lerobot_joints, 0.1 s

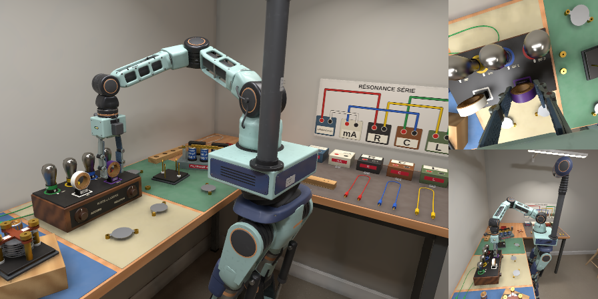R joints -163 -69 -104 105 -73 72 75, 443 261 127, 1 0 -100, 13 -99 0, 53. Torso joints 432. Base. Camera -499 839 536, 59 -75 -30, -78 -63 3
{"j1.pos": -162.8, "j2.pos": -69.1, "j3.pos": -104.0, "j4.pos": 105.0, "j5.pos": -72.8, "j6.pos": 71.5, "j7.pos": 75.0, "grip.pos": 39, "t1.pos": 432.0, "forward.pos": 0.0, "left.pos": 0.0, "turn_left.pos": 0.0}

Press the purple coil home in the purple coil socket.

{"j1.pos": -162.8, "j2.pos": -69.1, "j3.pos": -104.0, "j4.pos": 105.0, "j5.pos": -72.8, "j6.pos": 71.5, "j7.pos": 75.0, "grip.pos": 50, "t1.pos": 432.0, "forward.pos": 0.0, "left.pos": 0.0, "turn_left.pos": 0.0}
